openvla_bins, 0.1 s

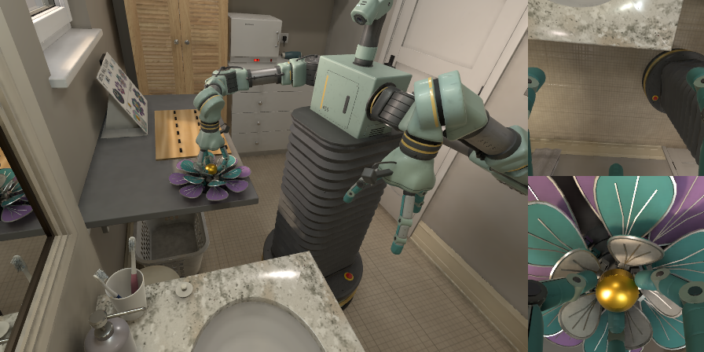R -190 -33 1006, -9 81 58, 50 54 -67, 42, tips 0 -29 145, 25 15 146, -25 15 146. L 247 79 566, -9 81 58, -79 -41 45, 142, tips 0 82 147, 71 -41 147, -71 -41 147. Base. Camera 645, 9 -81 -58

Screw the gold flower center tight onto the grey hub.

128 128 128 130 107 112 74 128 128 128 128 128 128 128 128 128 128 128 128 128 128 128 255 128 128 128 128 128 128 128 128 128 128 128 128
